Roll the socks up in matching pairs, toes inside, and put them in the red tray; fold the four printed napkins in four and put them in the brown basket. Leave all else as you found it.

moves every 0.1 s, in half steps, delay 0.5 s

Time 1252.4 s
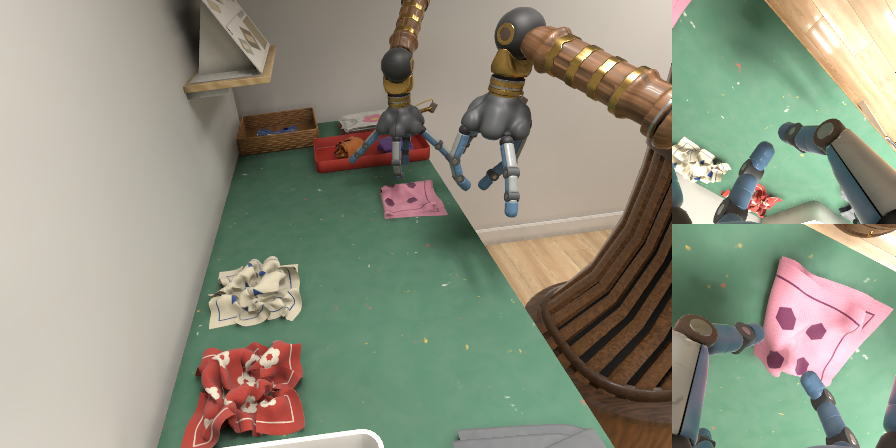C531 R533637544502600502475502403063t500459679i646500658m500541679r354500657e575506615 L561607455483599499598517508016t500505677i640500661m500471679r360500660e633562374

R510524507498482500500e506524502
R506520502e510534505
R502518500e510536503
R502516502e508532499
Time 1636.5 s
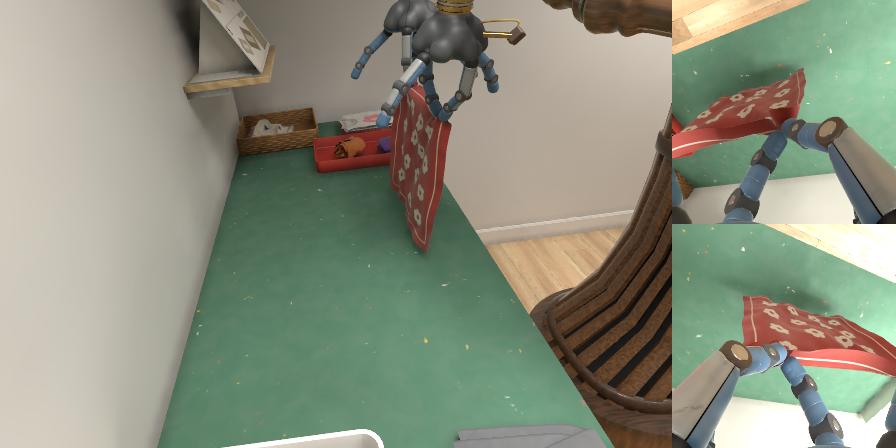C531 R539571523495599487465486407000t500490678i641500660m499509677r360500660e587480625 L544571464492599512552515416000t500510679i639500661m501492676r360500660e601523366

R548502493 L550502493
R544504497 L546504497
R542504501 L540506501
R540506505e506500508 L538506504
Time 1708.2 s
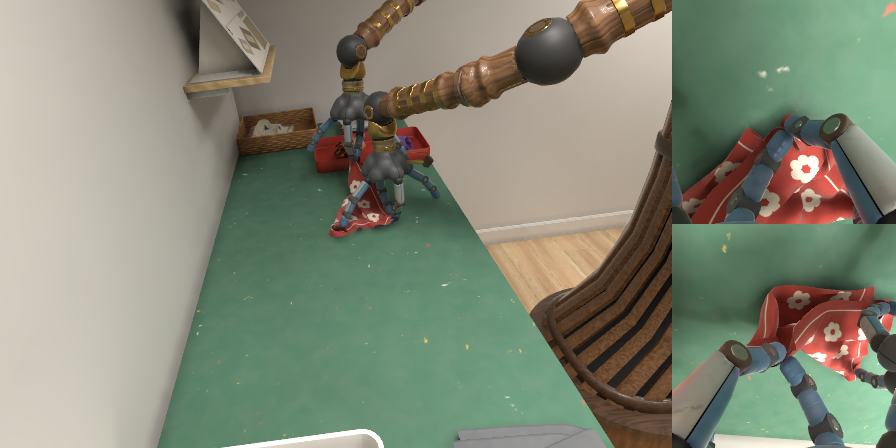C531 R500628553495599487465486407000t500489679i641500660m499508676r360500660e583514615 L520655513505599488537487408000t500515681i639500661m500499671r360500660e587546453

L502482498
hold
hold
hold
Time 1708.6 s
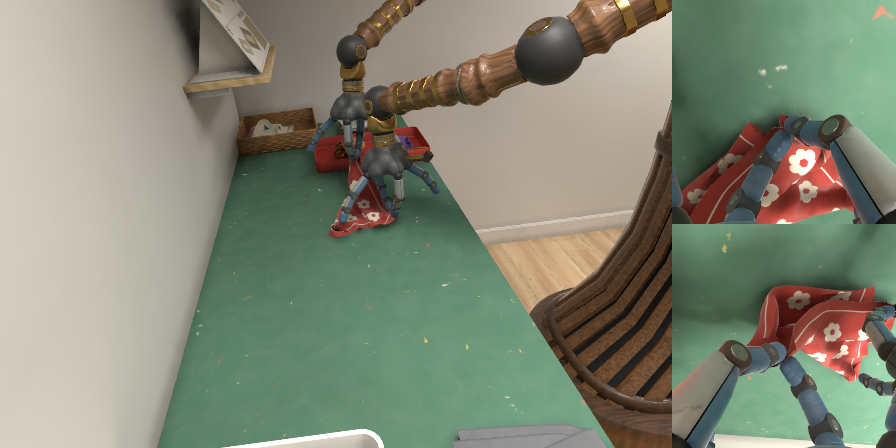C531 R500628553495599487465486407000t500489679i641500660m499508676r360500660e583514615 L520650513505599488537487408000t500514681i639500661m500499671r360500660e586545450

hold
hold
hold
hold
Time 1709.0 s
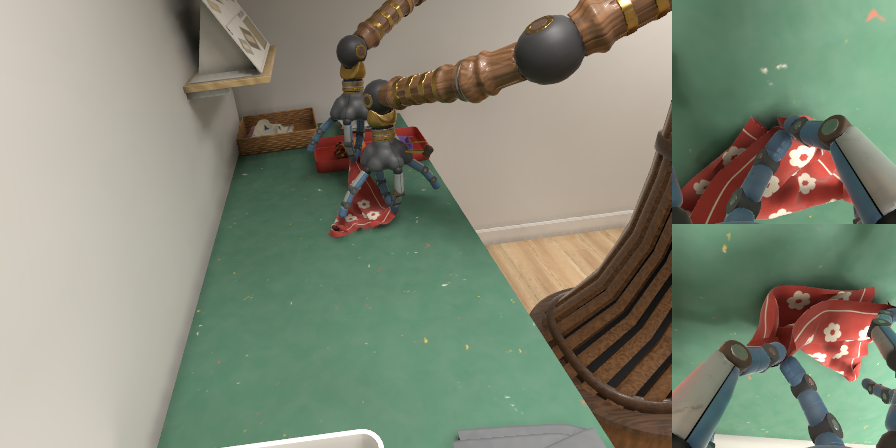C531 R500628553495599487465486407000t500489679i641500660m499508676r360500660e583514615 L520648513505599488537487408000t500514681i639500661m500498672r360500660e586544449

hold
hold
hold
hold
hold
hold
hold
hold
hold
hold
hold
hold
hold
hold
hold
hold
hold
hold
hold
Lt500492496
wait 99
Lt500495497
Lt500485490
hold
Lt500485491
hold
hold
hold
hold
hold
hold
hold
hold
hold
hold
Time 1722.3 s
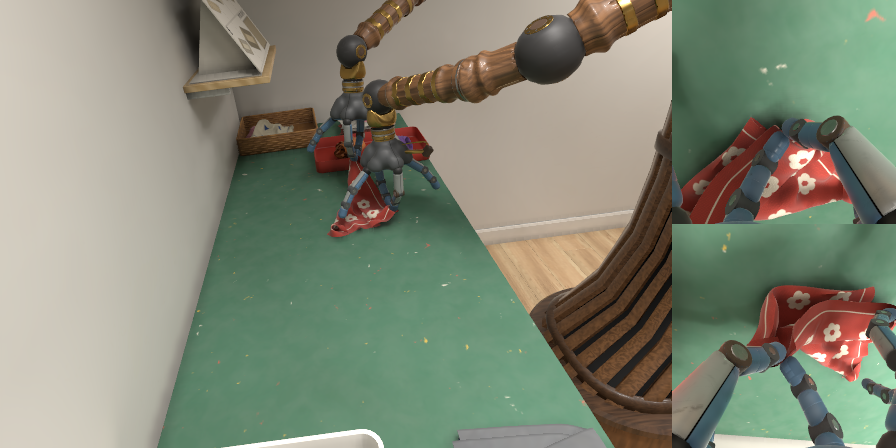C531 R500628553495599487465486407000t500489679i641500660m499508676r360500660e583514615 L520648513505599488537487408000t500511679i639500661m500494674r360500660e586544449

hold
hold
hold
hold
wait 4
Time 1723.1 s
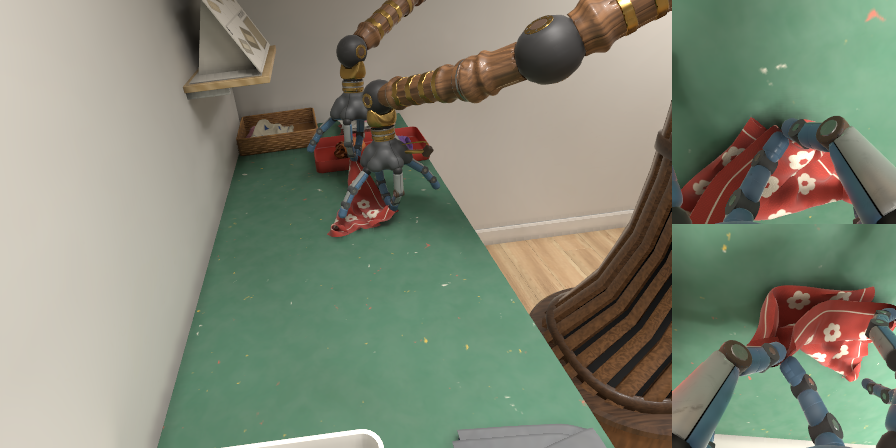C531 R500628553495599487465486407000t500489679i641500660m499508676r360500660e583514615 L520648513505599488537487408000t500510679i639500661m500494674r360500660e586544449

hold
hold
hold
hold
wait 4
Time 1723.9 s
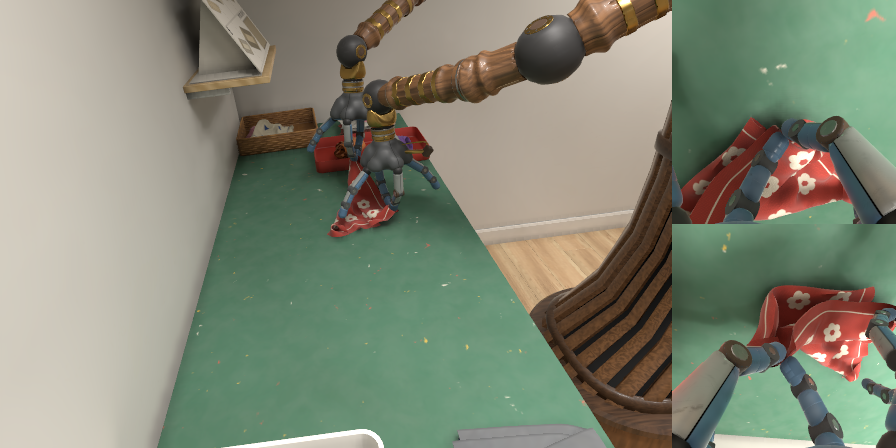C531 R500628553495599487465486407000t500489679i641500660m499508676r360500660e583514615 L520648513505599488537487408000t500510679i639500661m499493675r360500660e586544449

hold
hold
hold
hold
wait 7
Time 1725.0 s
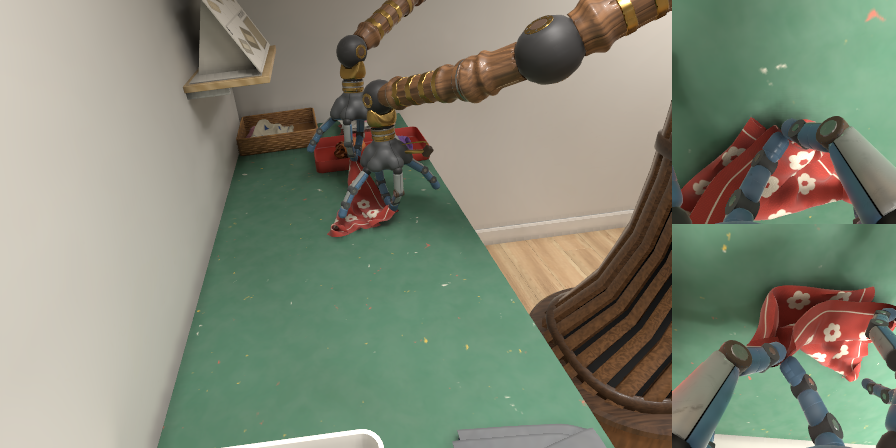C531 R500628553495599487465486407000t500489679i641500660m499508676r360500660e583514615 L520648513505599488537487408000t500510678i639500661m499493675r360500660e586544449

hold
hold
hold
hold
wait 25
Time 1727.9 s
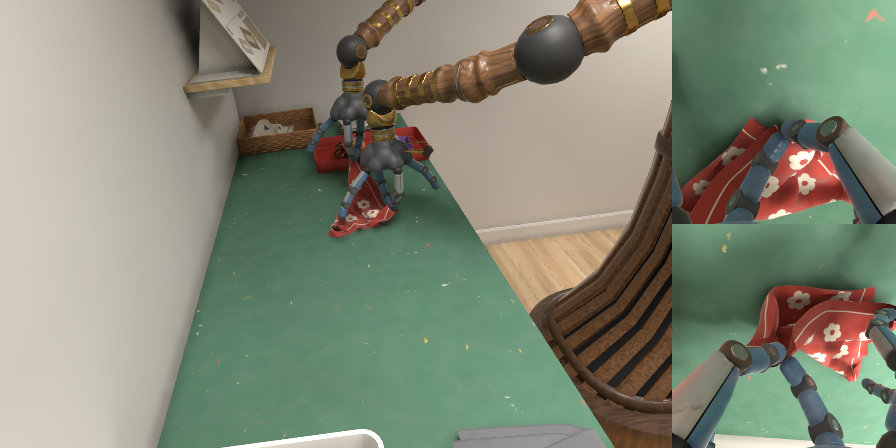C531 R500628553495599487465486407000t500489679i641500660m499508676r360500660e583514615 L520648513505599488537487408000t500510678i639500661m499493675r360500660e586544449

hold
hold
hold
hold
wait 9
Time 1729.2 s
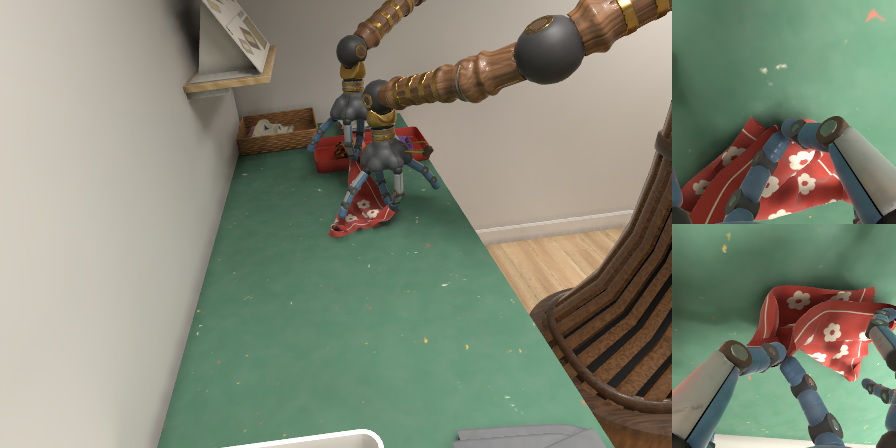C531 R500628553495599487465486407000t500489679i641500660m499508676r360500660e583514615 L520648513505599488537487408000t500510678i639500661m499493675r360500660e586544449

hold
hold
hold
hold
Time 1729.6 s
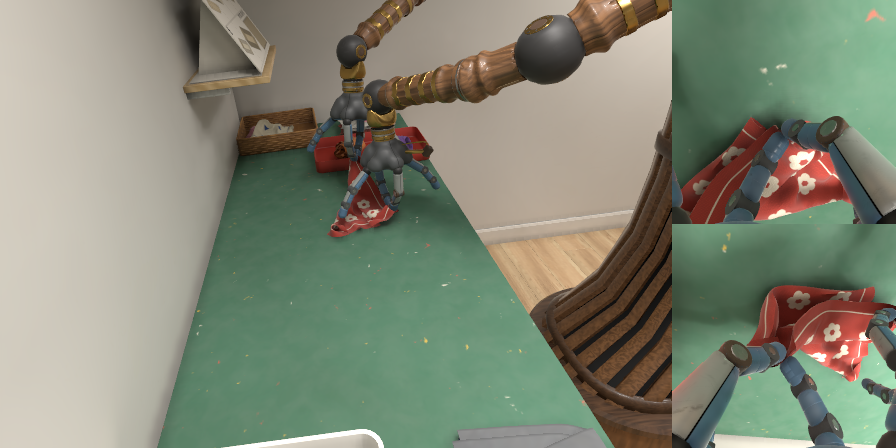C531 R500628553495599487465486407000t500489679i641500660m499508676r360500660e583514615 L520648513505599488537487408000t500510678i639500661m499493675r360500660e586544449

hold
hold
hold
hold
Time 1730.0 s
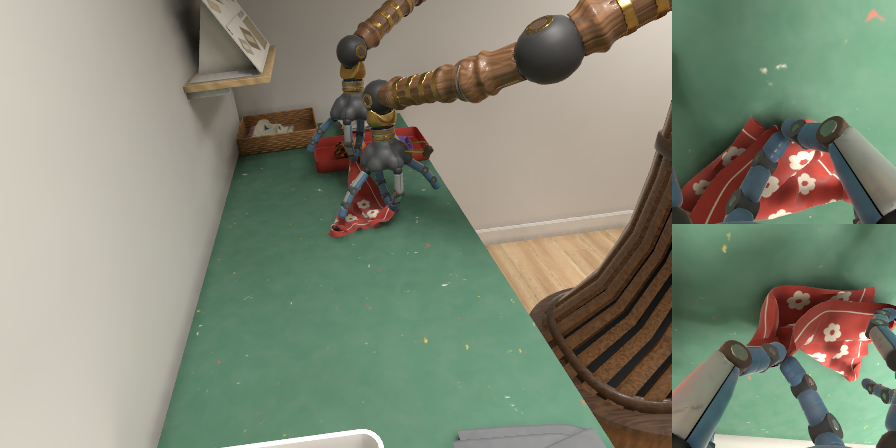C531 R500628553495599487465486407000t500489679i641500660m499508676r360500660e583514615 L520648513505599488537487408000t500510678i639500661m499493675r360500660e586544449

hold
hold
hold
hold
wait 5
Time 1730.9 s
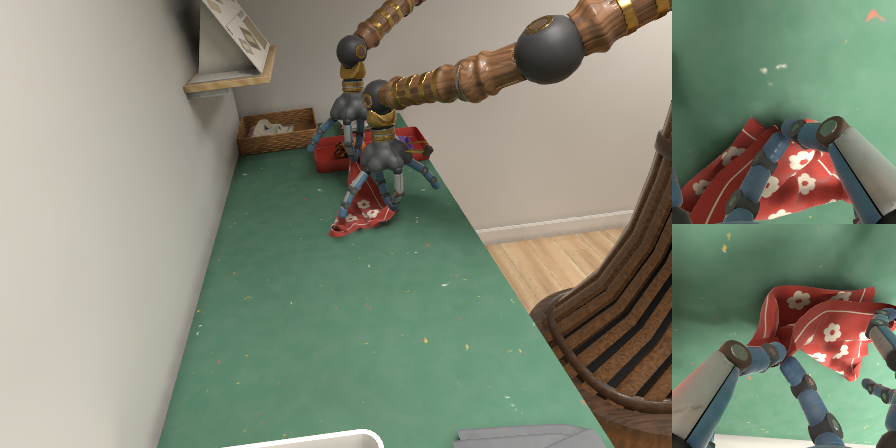C531 R500628553495599487465486407000t500489679i641500660m499508676r360500660e583514615 L520648513505599488537487408000t500510678i639500661m499493675r360500660e586544449

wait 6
R504498496 L504502496504500502500
R504498494 L506506496506500504500e499502486
R505498492 L506508494506500504500
R505498492 L504508496508500503500
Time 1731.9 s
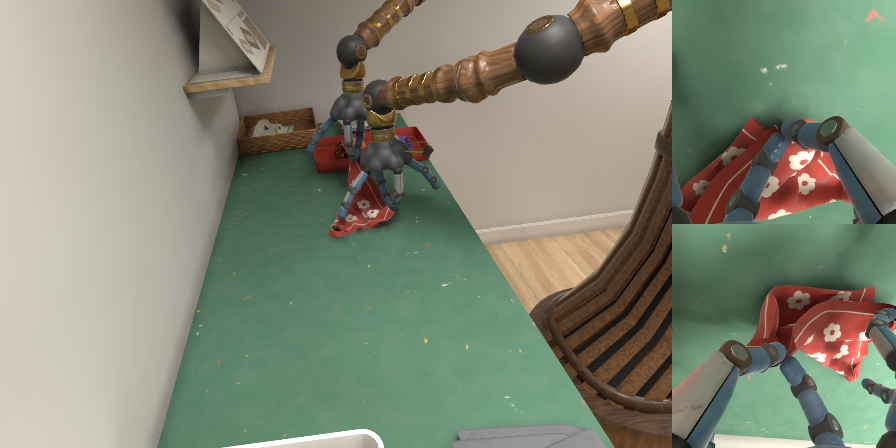C531 R500628553495599487465486407000t500489679i641500660m499508676r360500660e583514615 L520648513505599488537487408000t500510678i639500661m499493675r360500660e586544449

R504498494 L506508498508500503500
R504498494 L506508498508500503500
R506498494 L506508496508500503500
R506498494 L506508496508500503500
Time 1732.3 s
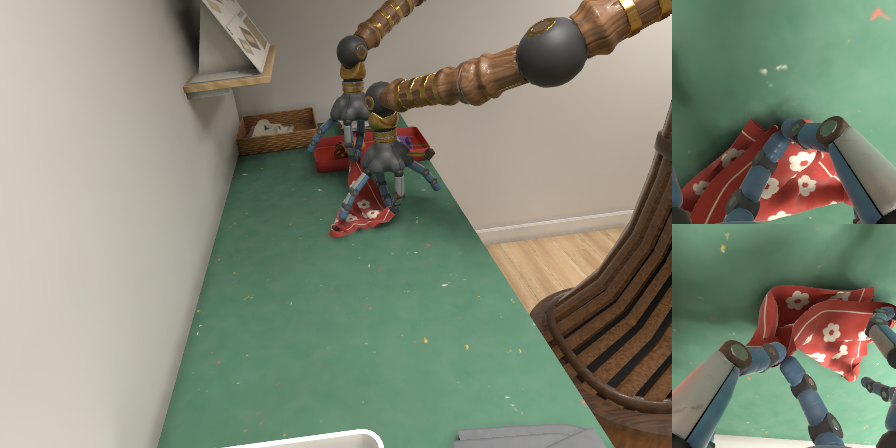C531 R500628552495599487465486407000t500489679i641500660m499508676r360500660e583514615 L520650512503600492538491408000t500510678i639500661m499493675r360500660e585545445

R504498494 L504504498
L504500498502500502500
hold
L502500498
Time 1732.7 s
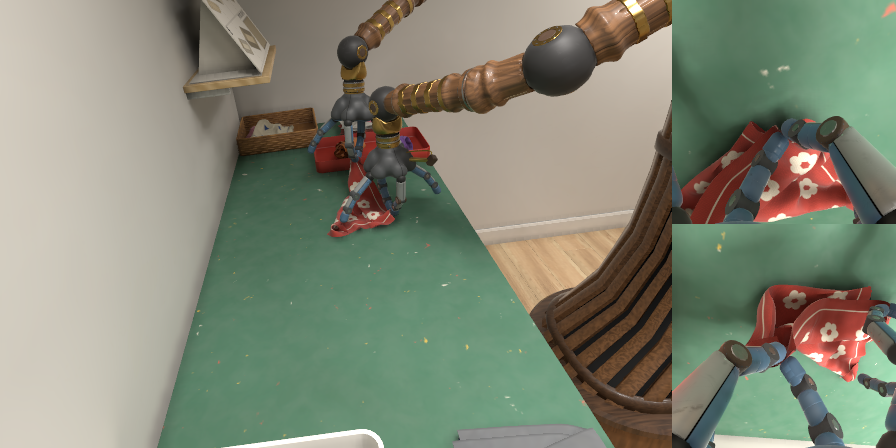C531 R500628551495599487465486407000t500489679i641500660m499508676r360500660e582514614 L521652512501600497538497407000t500510678i639500661m499493675r360500660e587548440

hold
hold
hold
hold
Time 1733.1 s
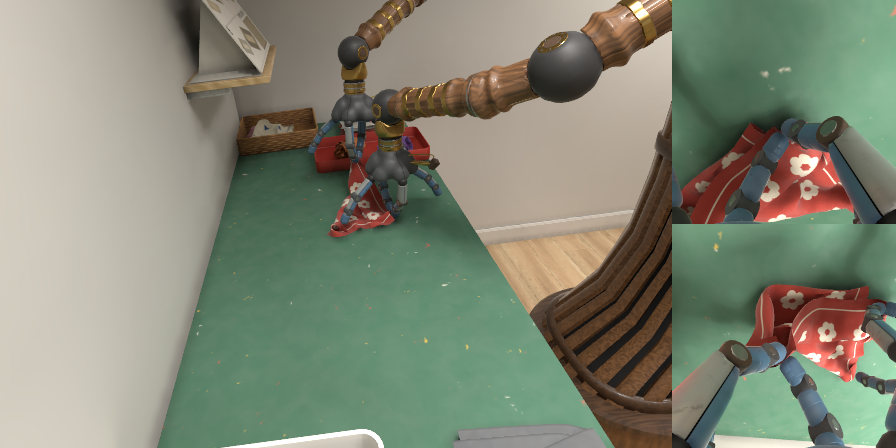C531 R500628550495599487465486407000t500489679i641500660m499508676r360500660e582515614 L521652512500600500538500407000t500510678i639500661m499493675r360500660e587549437

hold
hold
R502496498
hold
hold
R504498498
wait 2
Lt500504498m501492504
Lt500510500
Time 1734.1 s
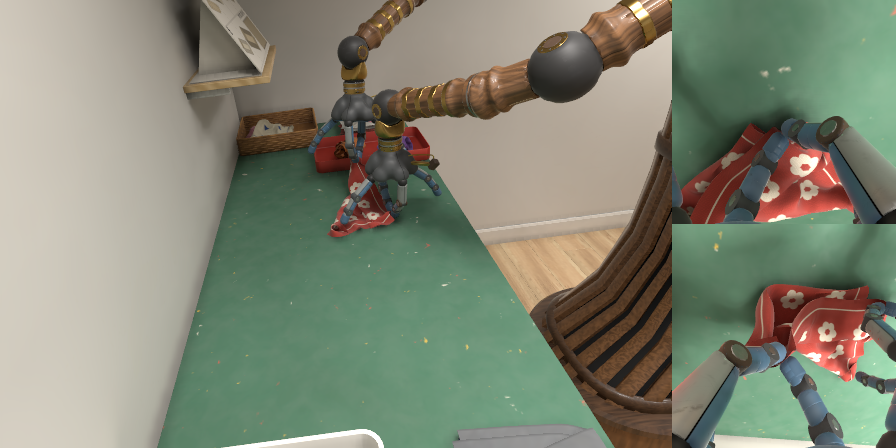C531 R500628550495599487465486407000t500489679i641500660m499508676r360500660e582514614 L521653512500600500538500407000t500510678i639500661m499493675r360500660e587549437

Lt500510500
Lt500511500
Lt500511499
Lt500512499
Lt500515501
Lt500516502
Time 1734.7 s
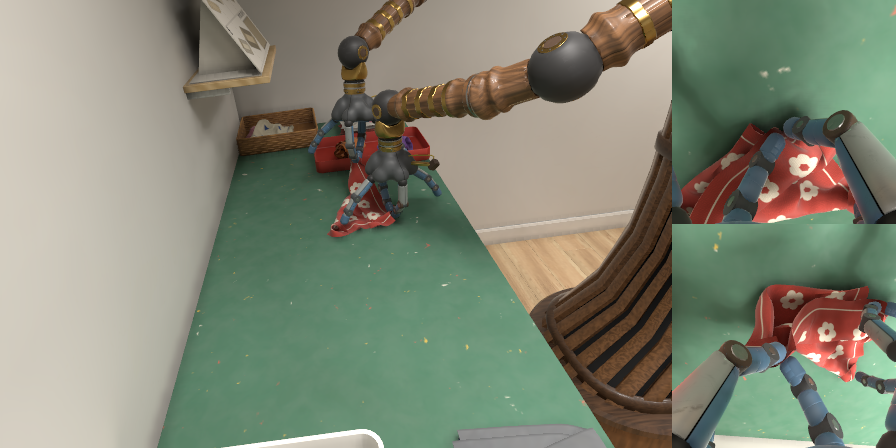C531 R500628550495599487465486407000t500489679i641500660m499508676r360500660e582515614 L521653512500600500538500407013t500518678i639500661m500486678r360500660e587549437

Lt500512502
hold
hold
hold
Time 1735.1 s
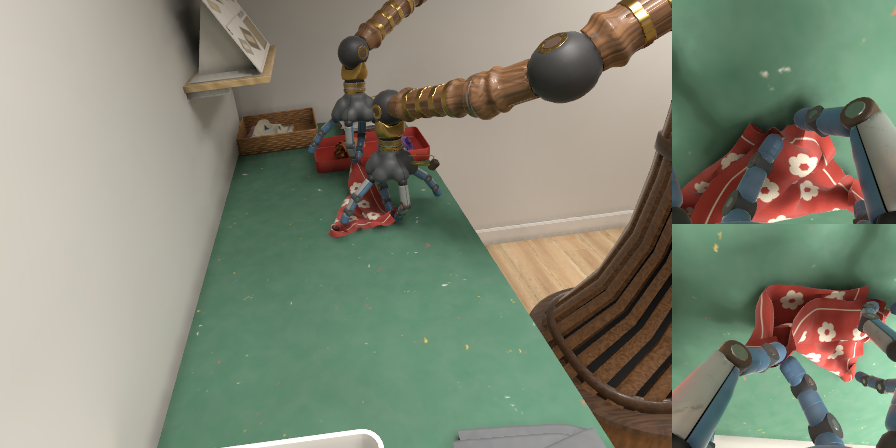C531 R500628550495599487465486407000t500489679i641500660m499508676r360500660e582514614 L521653512500600500538500407028t500533677i639500661m500485679r360500660e587549437

L500502498
L498506500498500498500
L498508500
L498506502498500498500
L500504498
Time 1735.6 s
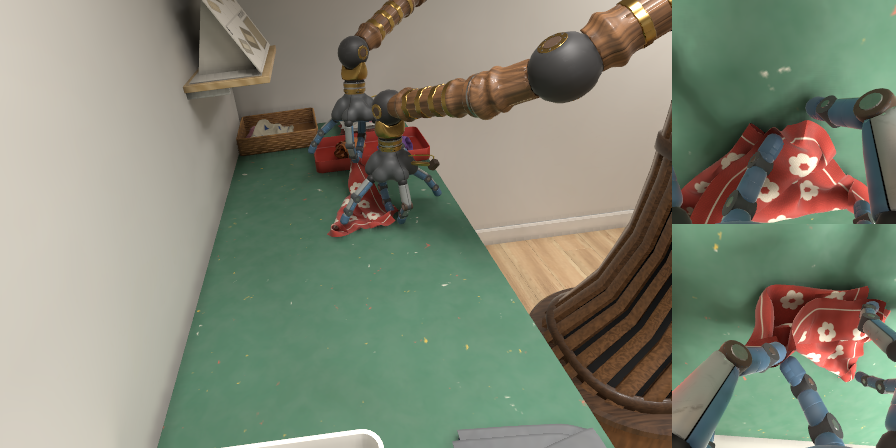C531 R500628550495599487465486407000t500489679i641500660m499508676r360500660e582514614 L521653512500600500538500407040t500545679i639500661m500485679r360500660e587549437

hold
hold
hold
Lt500487500
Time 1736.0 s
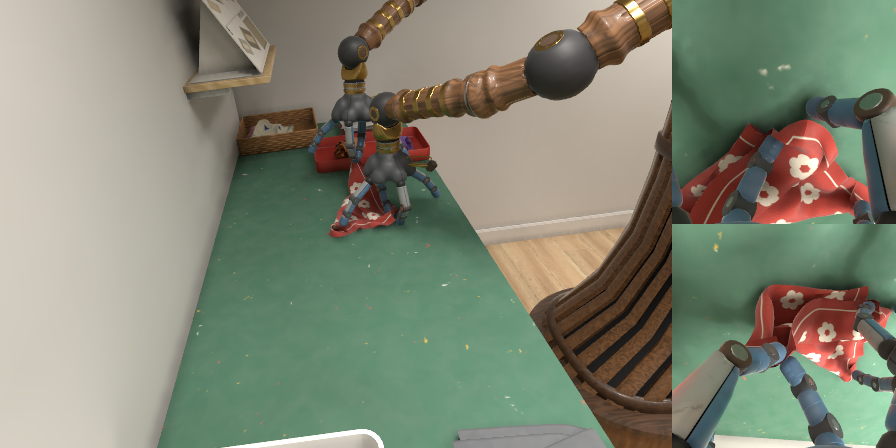C531 R500628550495599487465486407000t500489679i641500660m499508676r360500660e582514614 L520655513501600498538498407040t500545679i639500661m500485679r360500660e587549442

hold
hold
hold
hold
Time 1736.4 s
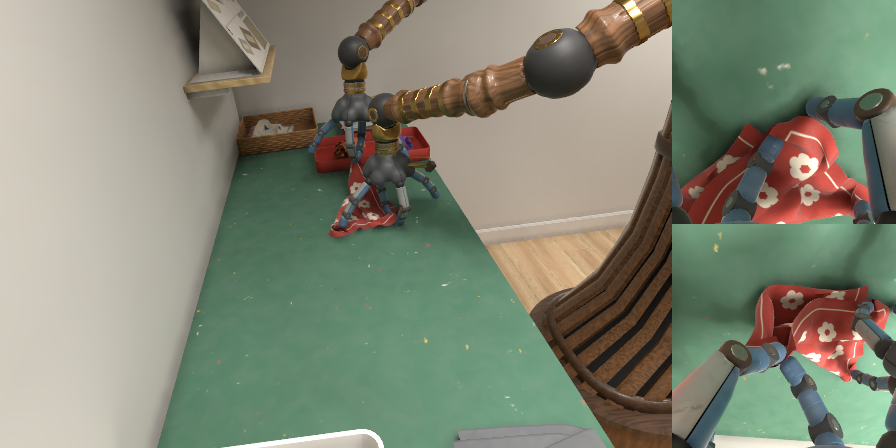C531 R500628550495599487465486407000t500489679i641500660m499508676r360500660e582514614 L520655513501600498538498407040t500545679i639500661m501486678r360500660e587549442

hold
hold
hold
hold
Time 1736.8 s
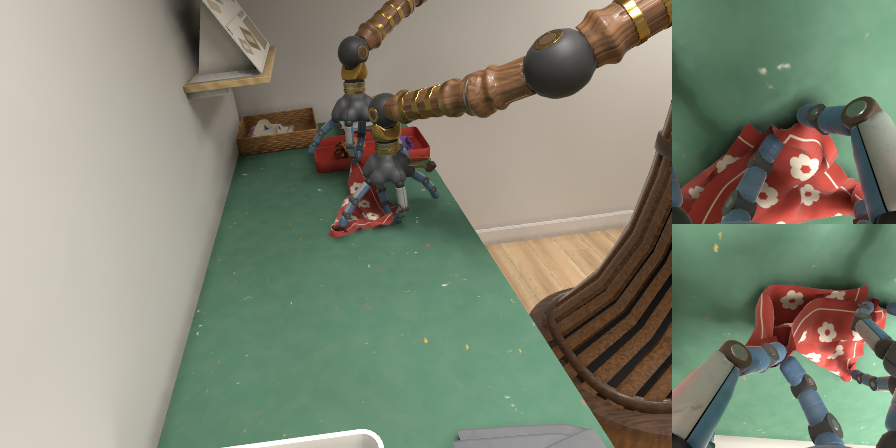C531 R500628550495599487465486407000t500489679i641500660m499508676r360500660e582515614 L520655513501600498538498407027t500532679i639500661m501486678r360500660e587549442

Lt500488500
hold
hold
hold
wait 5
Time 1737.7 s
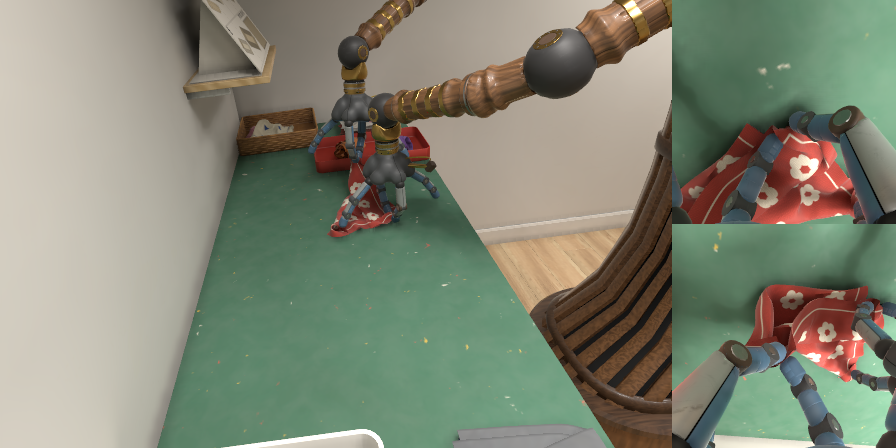C531 R500628550495599487465486407000t500489679i641500660m499508676r360500660e582514614 L520655513501600498538498407015t500520679i639500661m501486678r360500660e587549442

Lt500488499
hold
Lt500490498
hold
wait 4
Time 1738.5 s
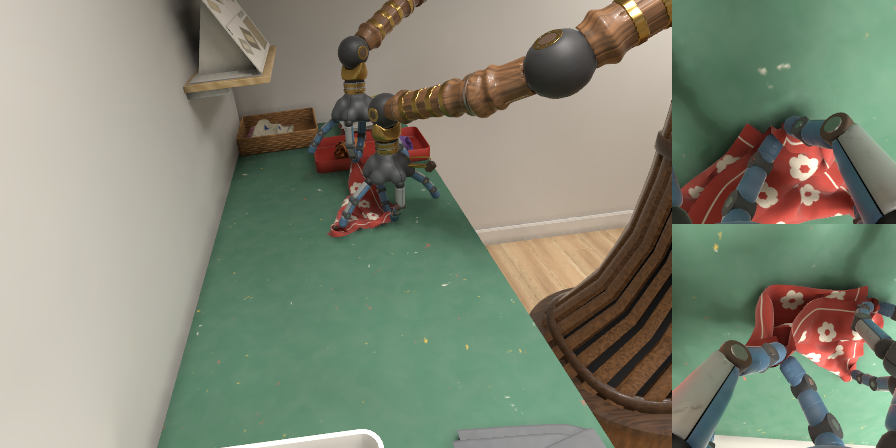C531 R500628550495599487465486407000t500489679i641500660m499508676r360500660e582514614 L520655513501600498538498407005t500510679i639500661m501486678r360500660e587549442

hold
hold
hold
hold
Lt500495497m499507498
hold
Lm499508498
Lm499508497
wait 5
L504488496
L504478494
L502472494
L504470494
L502470494
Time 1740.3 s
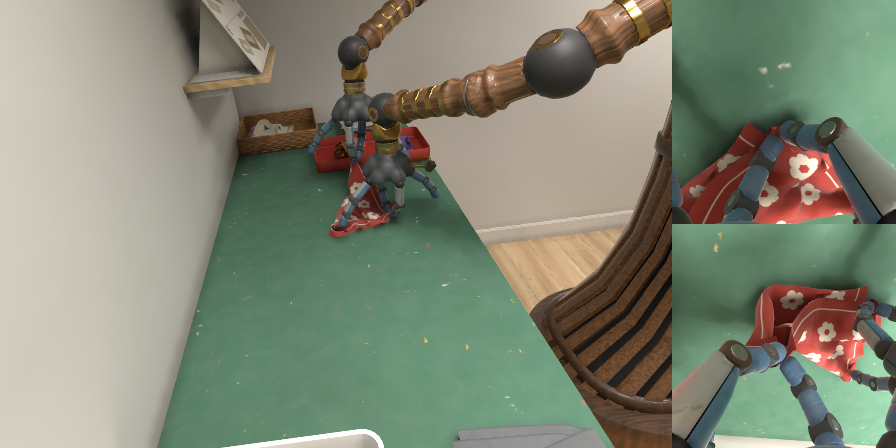C531 R500628550495599487465486407000t500489679i641500660m499508676r360500660e582515614 L520655513501600499538498407000t500507677i639500661m500488679r360500660e587549442

L504472496
L504482496
hold
hold
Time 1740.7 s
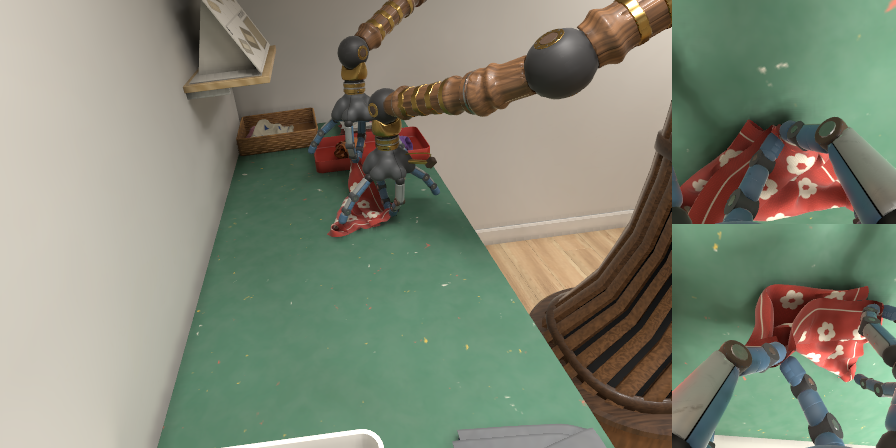C531 R500628550495599487465486407000t500489679i641500660m499508676r360500660e582514614 L520650512501600498538498407000t500508677i639500661m500488679r360500660e586547438

hold
hold
hold
hold
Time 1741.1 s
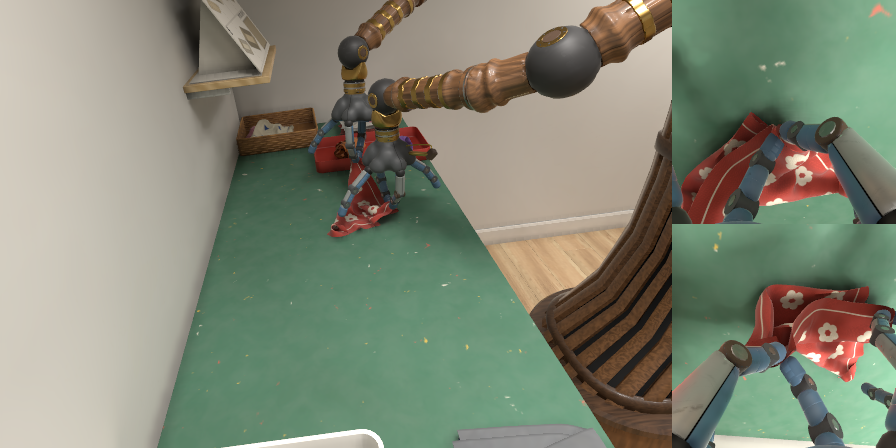C531 R500628550495599487465486407000t500489679i641500660m499508676r360500660e582514614 L520646511501600498538498407000t500508677i639500661m500488679r360500660e586547436

hold
Lm500509495
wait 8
R508494496e494494492 L499482488502498502500
R514490493502498500500e494492492 L494468476504496502500
R514488493502496500500 L492462470504496502500
R514490493502496500500 L494464470504496502500
R516490493502496500500 L494464472504496502500e496488466
R516490493504498498500 L494462472504496502500
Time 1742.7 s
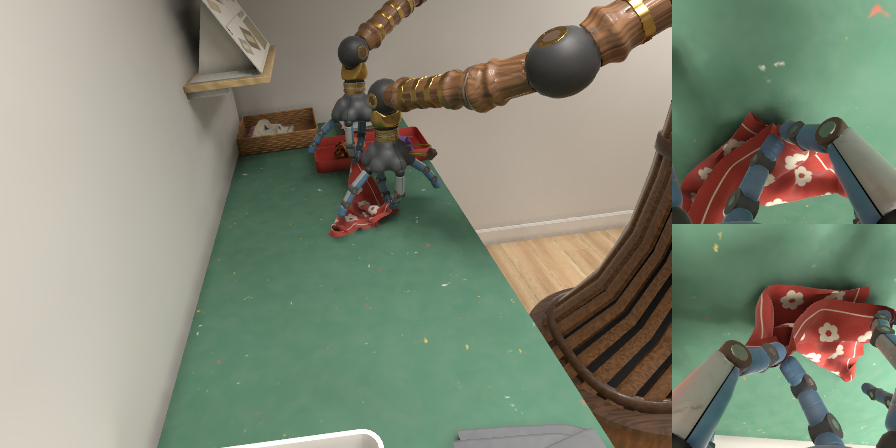C531 R501628550495599487465486407000t500489679i641500660m499508676r360500660e582513614 L520645511501600499538498408000t500508677i639500661m500488679r360500660e586546435

R516490493504498498500 L494462472504498502500
R515490491502496500500 L494464472504498502500
R514490493502496500500 L494464472504496502500
R514490493 L494464472504496502500
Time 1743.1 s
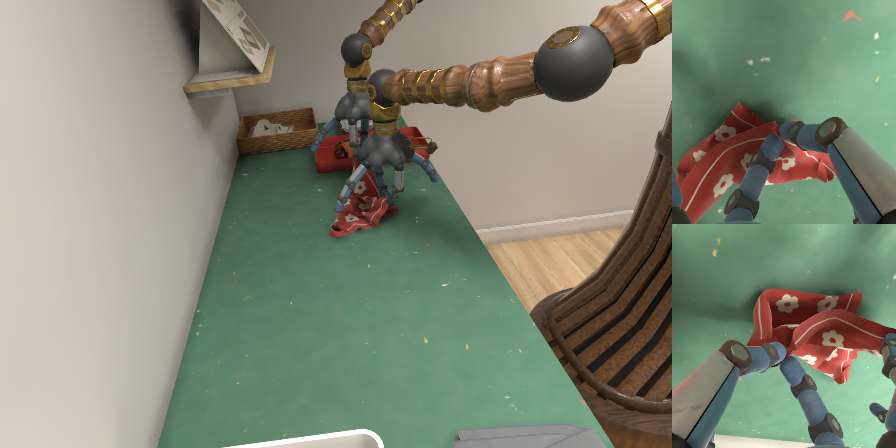C531 R504626549496599488468487406000t500489679i641500660m499508676r360500660e582512615 L518637505499600502541502409000t500508677i639500661m500488679r360500660e585545425

R516490493502498498500 L492464472504496502500
R516488493502496498500 L494464472504496502500
R511478485500498500500e494486492 L500462472504496502500e500486472
R509466477500502500500 L506462470
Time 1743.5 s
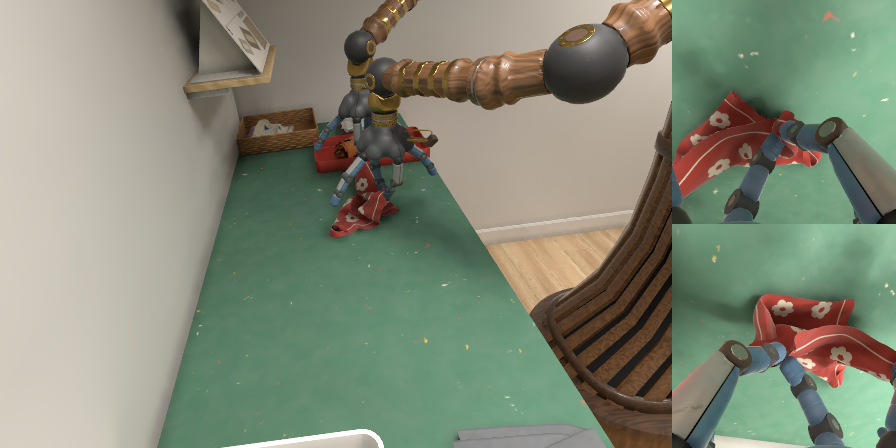C531 R506625548497599490470490405000t500489679i641500660m499508676r360500660e582510615 L516629499497600505543506410000t500508677i639500661m500488679r360500660e586543417

R510460475498504500500 L510460469502498500500
R510460473 L510460469502496500500
R508460475498502500500 L508460469
R508460473498504500500 L508462471502498500500
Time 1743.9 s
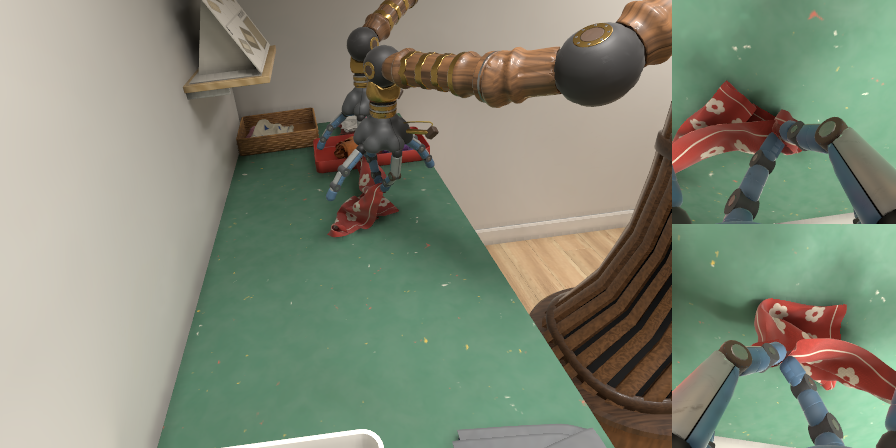C531 R509622546497600491471490405000t500489679i641500660m499508676r360500660e582507616 L514621493495600508546509412000t500508677i639500661m500488679r360500660e586541409

R508460475498504500500e491482491 L508462471502496500500
R508460475498502500500e491480491 L510462471502496500500
R508460475498502502500 L510462471502498502500
R508460473498502502500 L510462469502498502500e504484472
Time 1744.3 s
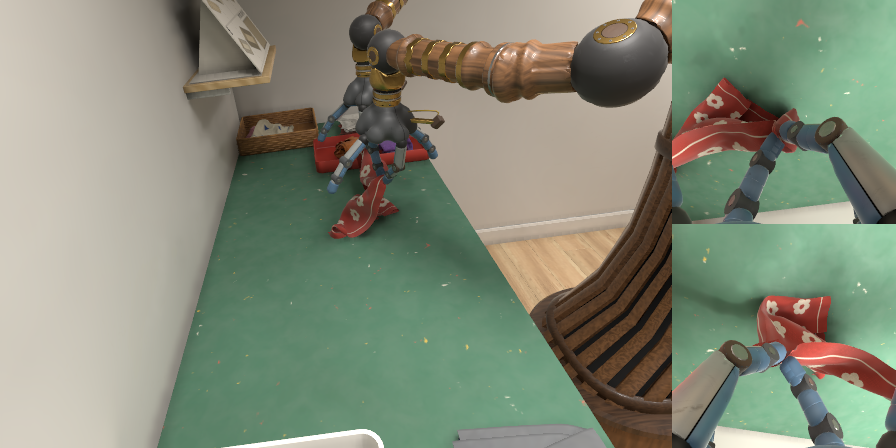C531 R510613540497599490469489405000t500489679i641500660m499508676r360500660e581503616 L516613487494599509548511413000t500508677i639500661m500488679r360500660e588539401

R508460475498504500500 L510460469502498500500
R510462475 L508460471502498500500
R513462477498502500500 L512462475
R519462479e496482494 L519464477
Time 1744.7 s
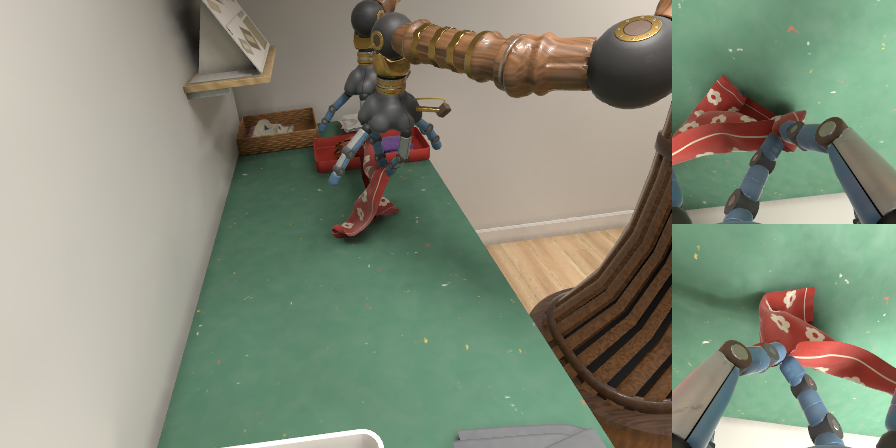C531 R512605535496599488467488406000t500489679i641500660m499508676r360500660e581498616 L517605481493599511550513414000t500508677i639500661m500488679r360500660e590538394

R521464481e496478494 L523464477
R521464479 L521464477
R521462479 L521464477
R521462479 L521462479
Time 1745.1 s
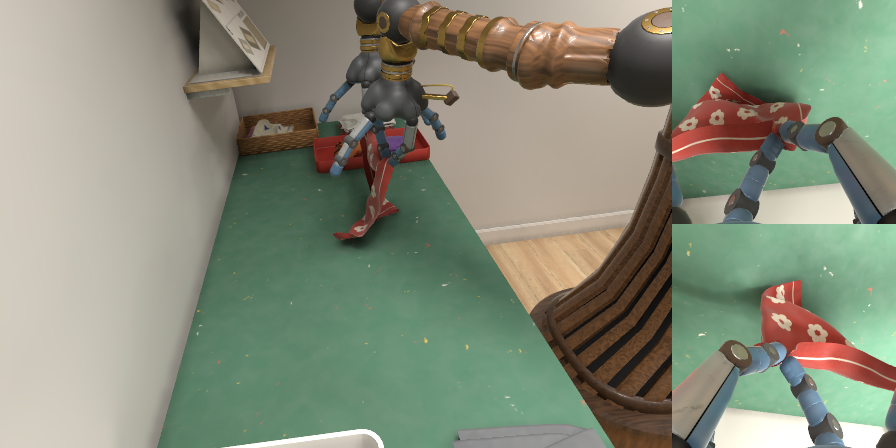C531 R513597530495599487465486407000t500489679i641500660m499508676r360500660e580494616 L519596475492599512551514415000t500508677i639500661m500488679r360500660e592535387

R521464479 L521464479e505482484
R521464479 L521464477e505480482
R521462479 L521464479
R521464479 L521464479
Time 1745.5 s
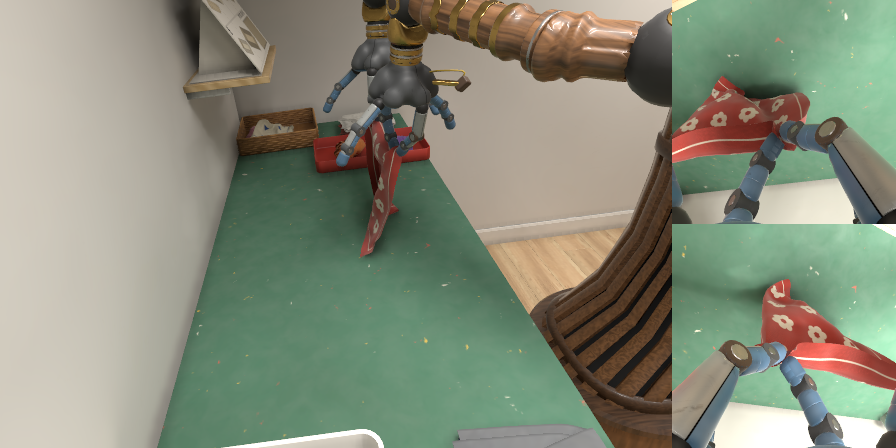C531 R518589526495599487465486407000t500489679i641500660m499508676r360500660e580488616 L523589470492599512551514415000t500508677i639500661m500488679r360500660e594534381

R519462481 L519462477
R521464481e495478488 L521462479
R521464481 L521464479
R519466481 L519466481
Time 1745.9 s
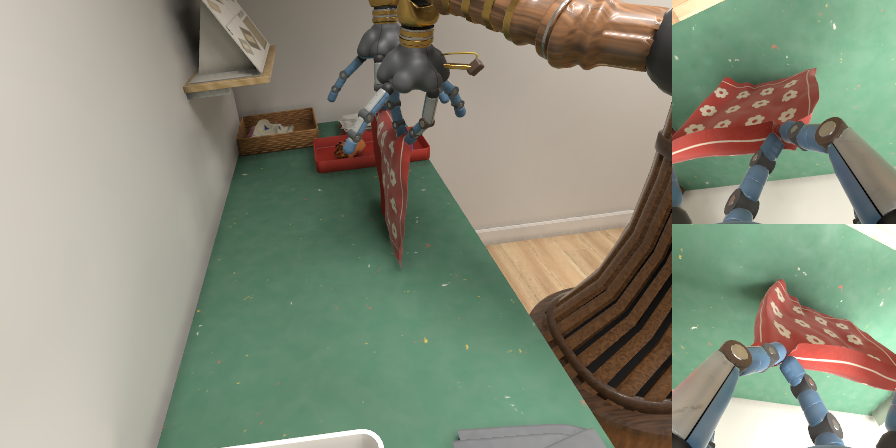C531 R522581521495599487465486407000t500489679i641500660m499508676r360500660e580483615 L527581465492599512551514415000t500508677i639500661m500488679r360500660e596530376

R513478489 L513478487
hold
R502498500
hold
